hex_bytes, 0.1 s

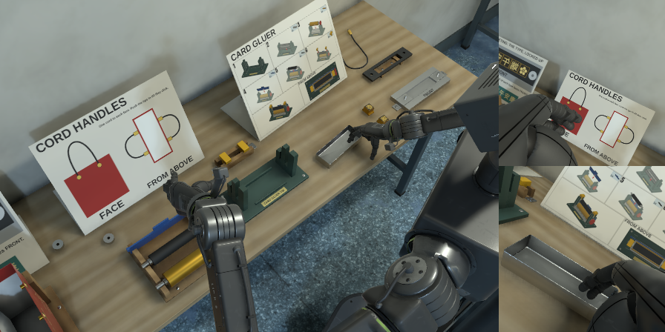R 351 1270 949, -20 98 -9, -68 -7 73, 74, tips 13 -4 105, 20 83 106, 5 82 105, -8 34 55, -18 33 50. L -99 854 560, 23 57 79, 97 -16 -17, 81, tips 13 10 103, 18 -89 104, 3 -89 105, -11 -90 102, -24 -88 86. Base. Camera 1303, 0 82 57, 100 0 0

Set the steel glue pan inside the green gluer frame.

8548667B780080080013E800800800800800800800800800800800800800800800800800800800800800000800800800800800800800800800800800800800800800800800800
